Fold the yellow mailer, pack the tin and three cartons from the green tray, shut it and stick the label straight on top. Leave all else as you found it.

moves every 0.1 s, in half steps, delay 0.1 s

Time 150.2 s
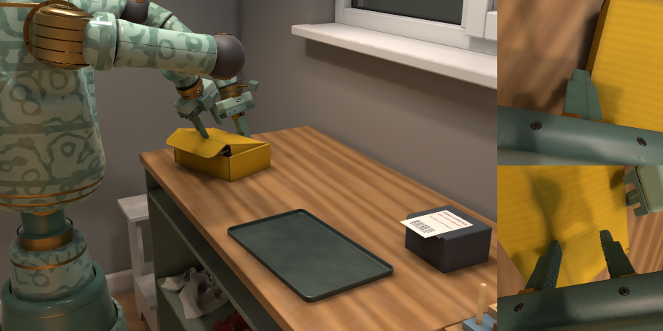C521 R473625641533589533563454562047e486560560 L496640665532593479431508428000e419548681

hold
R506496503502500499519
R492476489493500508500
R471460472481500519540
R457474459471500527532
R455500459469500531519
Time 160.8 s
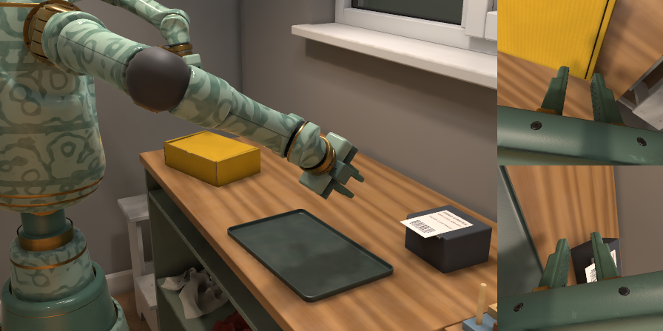C521 R552622528557563552556424532027e467550466 L457613670517597481435525572028e385530704

R532504451504502495500
R532504451504500495500
R540504439506500494500
R553504421511502494500
R548504426511504494500
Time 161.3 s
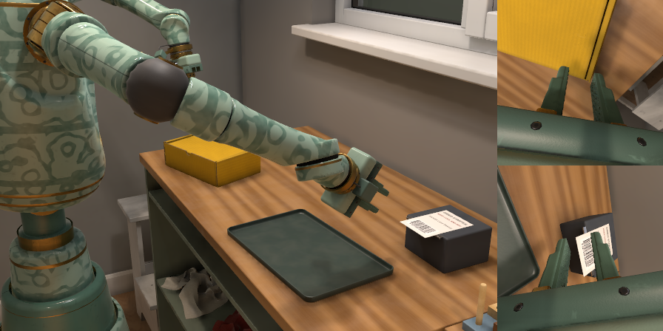C521 R562623512560558555553420527027e468558467 L457613670517597481435525572028e385530704

R523504458
hold
L498498501
hold
R500500500
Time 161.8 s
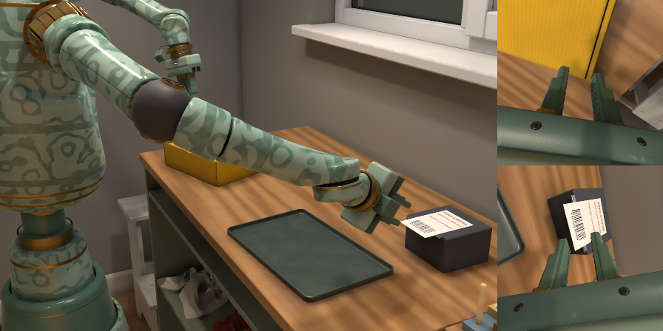C521 R567624504562555556552418523027e468562469 L457613671517597481435525572028e385530704

R500502500
R502512508503500489500
R505526513509500479500
R507536508512500475500
R510532506512500473500
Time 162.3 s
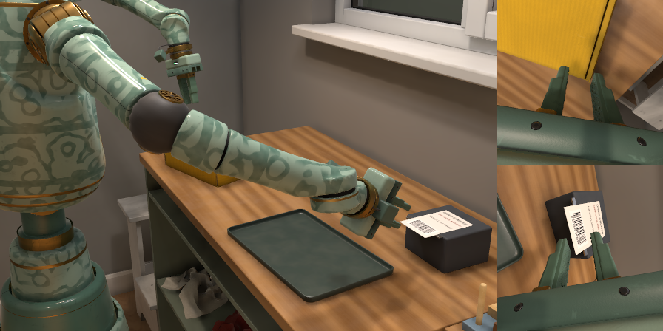C521 R568628506566546559544412520027e465574472 L457613670517597481435525572028e385530704

R515526507511502474500
R521522509511502474500
R521520509508502482500
R522516506504502491500
R529500503501502493500e548502576
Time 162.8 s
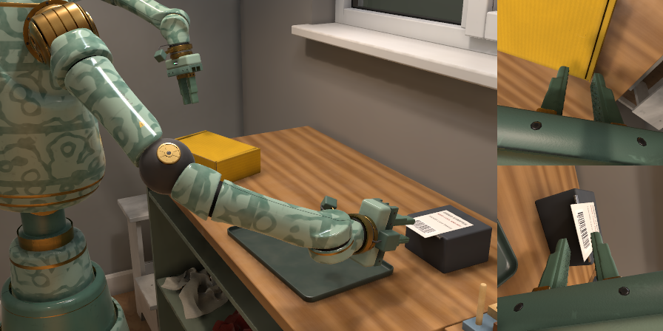C521 R573635508574526562524404511027e468592491 L457613670517597481435525572028e385530704

R518506513502500499500e543492563
R507508517e526490536
R506496506501500502485e508498514
R504484500e494508501
R504484498500500500478e488510500
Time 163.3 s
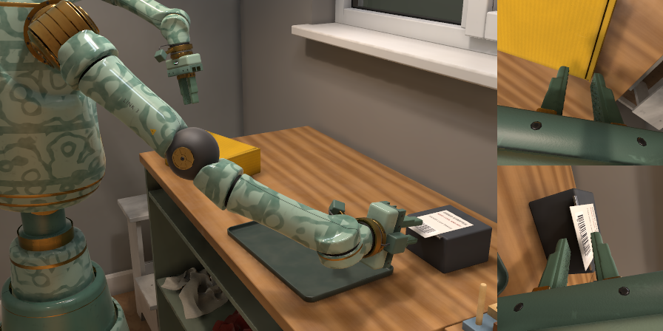C521 R576635511574525562524403510012e474591500 L457613670517597481435525572028e385530704

Re494504501
R499496498
hold
R495494496500502500500
R490482494
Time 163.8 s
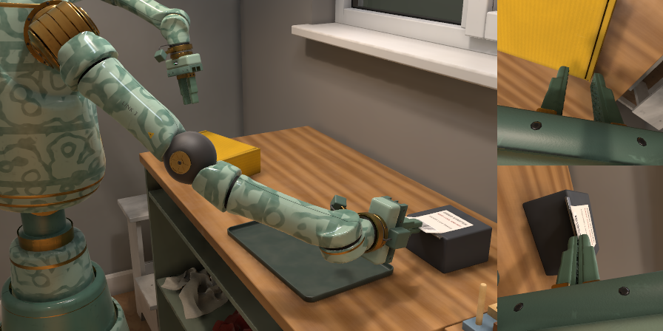C521 R576633511574525562523403511000e472593500 L457613670517597481435525572028e385530704

R484472491
R478464489
R466454489
R452442492500498500500
R437444518498496501500
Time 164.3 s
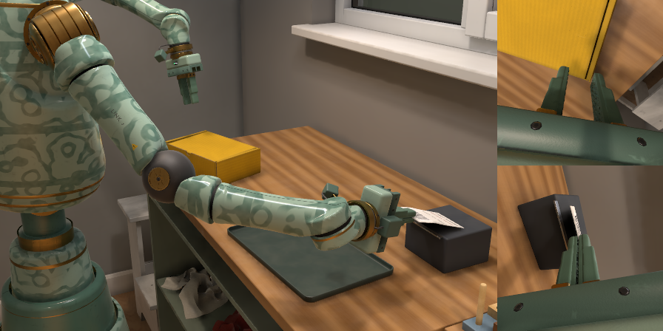C521 R570624508575525561524403511000e458602493 L457613670517597481435525572028e385530704

R429462557497494504500
R427482588497492506500
R429490600497492506500
R430494602497492506500
R430496602497490506500
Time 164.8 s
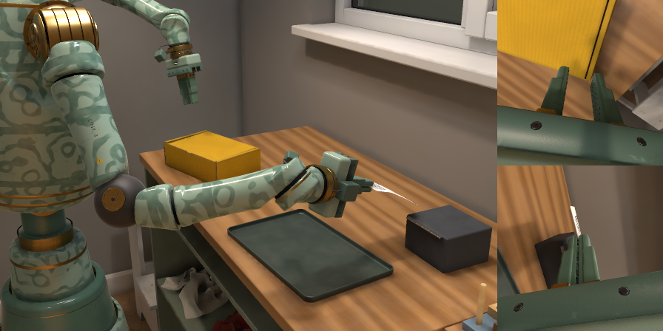C521 R551617528570531564528405515000e440609489 L457613670517597481435525572028e385530704

R430494602497490506500
R432494601497492506500e470516521
R430496602497492506500e474520532
R432494601497492506500e477522538
R432494601495490507500e481522545
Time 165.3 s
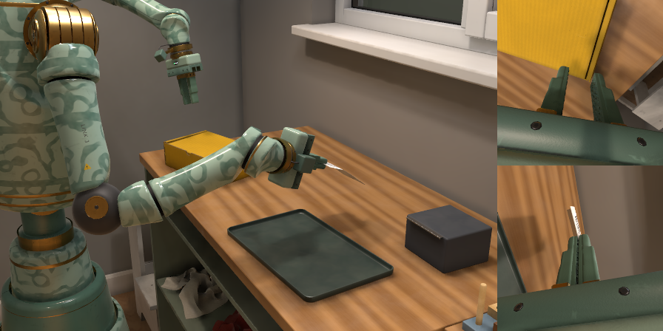C521 R532615555563538567533408521000e431614496 L457613670517597481435525572028e385530704

R431494599495490507500e484522550
R431496599497492506500e482522555
R431496599497492506500e483520561
R431494599495492507500e485516568
R431494599495492507500e483512573
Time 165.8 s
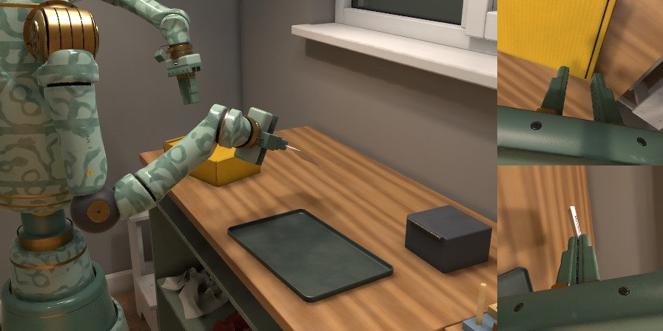C521 R513614583556544570537411527000e426620512 L457613670517597481435525572028e385530704

R429494600495492507500e479510575
R431494599497492506500e479506578
R431494599497492506500e475502580
R431494599495492507500e486496567
R431494599495492507500e505494547
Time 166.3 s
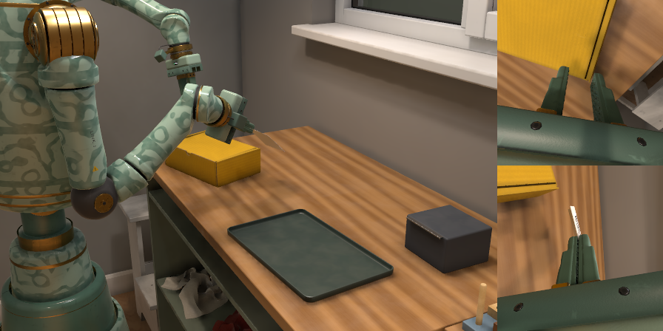C521 R494612611548551572540415534000e420621533 L457613670517597481435525572028e385530704

R430496597497492506500e518494538
R432500587497494506500e523496529
R434508575e519496519
R437514564499498503500e514496513
R439518559e513496511
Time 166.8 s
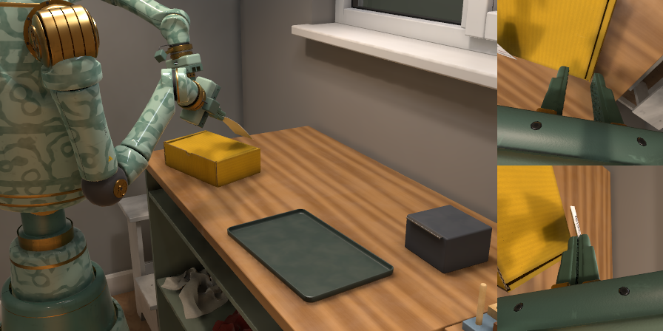C521 R475613635542555572542418538000e424619541 L457613671517597481435525572028e385530704

R453514544e508498510
R478506519e502500504
hold
R499500498500498500500
hold
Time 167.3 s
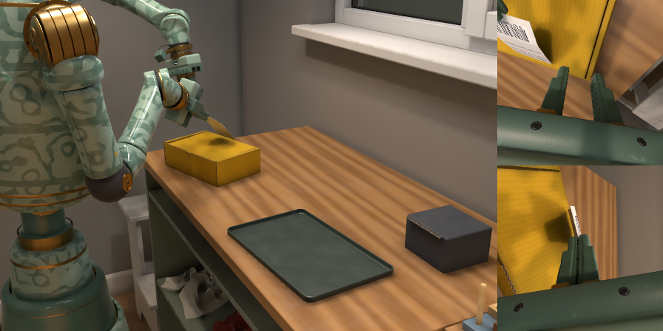C521 R468615642542555572543418538000e425619542 L457613670517597481435525572028e385530704

R500506500 L513508486504500503500
R499518498 L537524464512500509500
R495528491 L555536447517500514500
R489530483 L561538441518498515500
R483530482 L561536444518498515500
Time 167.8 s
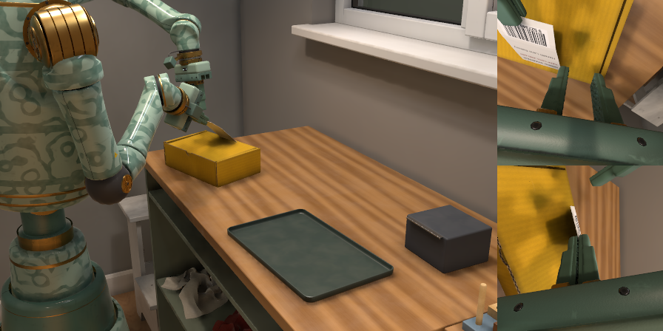C521 R467619641541555572542418539000e425620538 L466619662509599490434514574028e405531693

R481534485 L559536445517500514500
R486536487 L545546457513500511500
R491536491 L521564480
R493532495 L504564495
R495526498 L498548501
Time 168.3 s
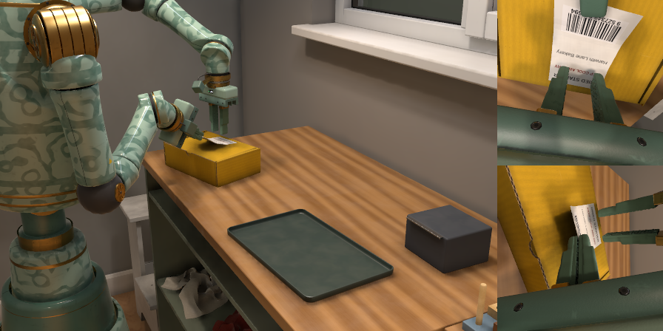C521 R463629638541555572542418539000e423621531 L477633651499600501432499574028e421541678

R497516499 L498528501
hold
R499504498 L493510495e500496500
L480498484
L467494473
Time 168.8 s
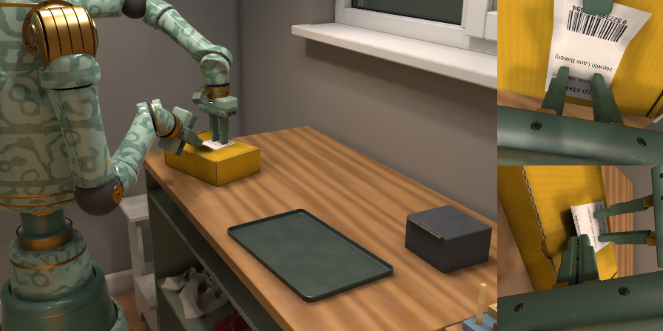C521 R463632638542555573542418538000e423621530 L477636651501600501432500574028e421541678

L464498472
R499500498500500500510 L475506479
R499498498500500500509 L490514490
R498490483499500503500 L495514496
R493478454497500504500 L496516497
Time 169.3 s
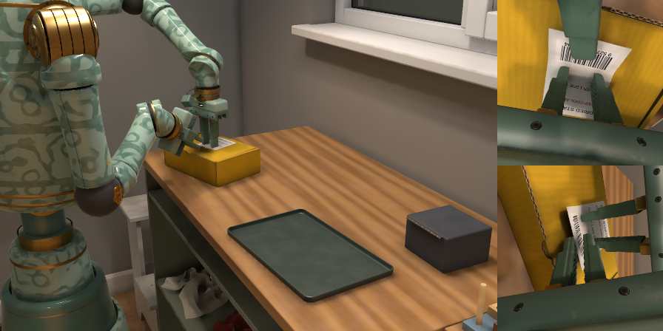C521 R463632637541555573542418538009e423621529 L471636646501600501432500574028e421540679

R509470429494500506500 L490508494
R545468419490500510500 L476496481
R571470418485502515508 L467494473
R582472421483506519500 L469498472
R590476428481510519516e557488512 L475508479
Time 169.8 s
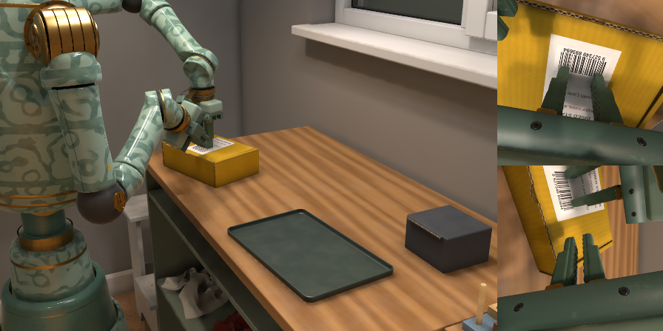C521 R473624617537565567550426545017e431620520 L466636641500600500433500574028e420538679

R599478435477512521500e564484529 L488514491
R603480439476514522511e575478537 L496514497
R603482442475514521500e583474535
R580486454479510516500e566476525
R540492478 L496514497
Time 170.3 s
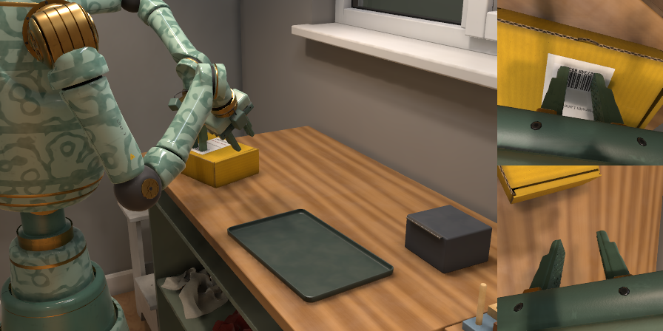C521 R499619600528583547568448552040e449614528 L464637639501600501432500574028e421538679

hold
R500498500500502500500
R500500500
hold
L495492498
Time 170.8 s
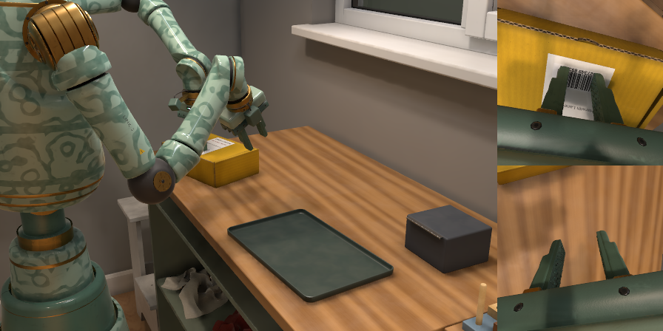C521 R502619599527585545570450552040e450614528 L464637639501600501432500574028e421538679

L494450501
L485422519497500499510
L460430547496500497500
L444448572494500494512
L436462583493500495500
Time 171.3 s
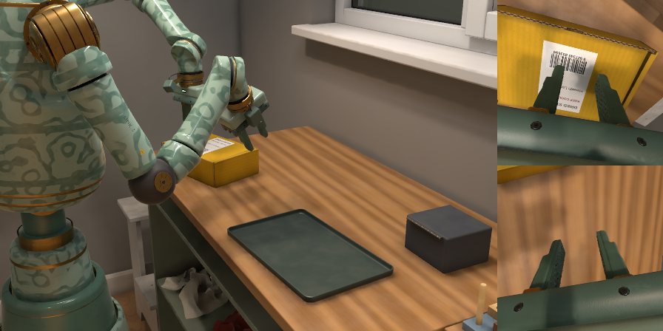C521 R502619599527585545570450552040e450614528 L458623646502600499432502574048e408527690

L433468587493500495510e385492574
L433470587493500495500e371514573
L433470587493502495511e362532564
L430470588494500494500e362528543
L445478566495500496500
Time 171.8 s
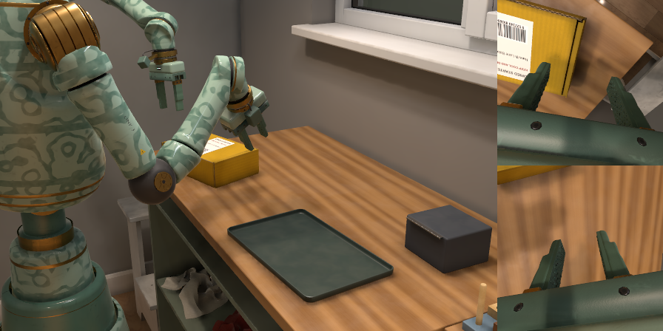C521 R502619599527585545570450552040e450614528 L440614670508599491433512573070e373530707

L475488530
hold
L501500502
hold
L498500501
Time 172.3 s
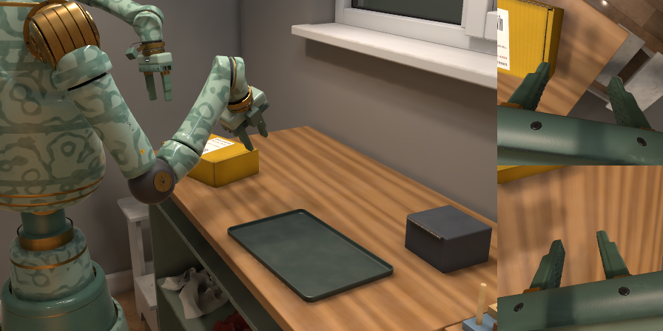C521 R502619599527585545570450552040e450614528 L435612677509599490433514573070e366531708

hold
hold
hold
hold
hold
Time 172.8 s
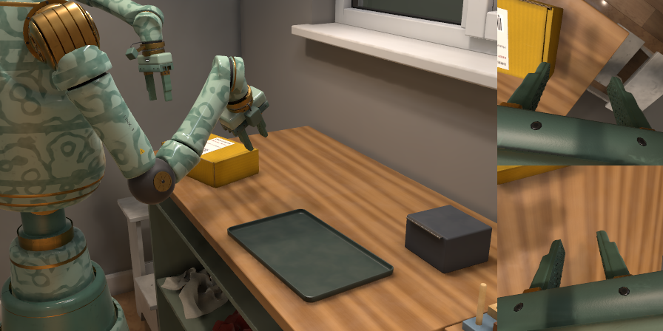C521 R502619599527585545570450552040e450614528 L435612677509599490433514573070e367531708

hold
hold
hold
hold
hold
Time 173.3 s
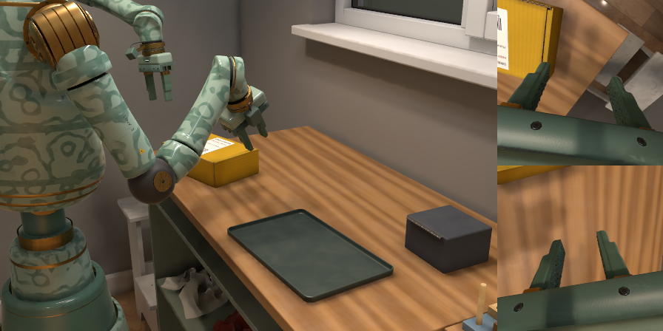C521 R502619599527585545570450552040e450614528 L435612677509599490433514573070e367531708

done
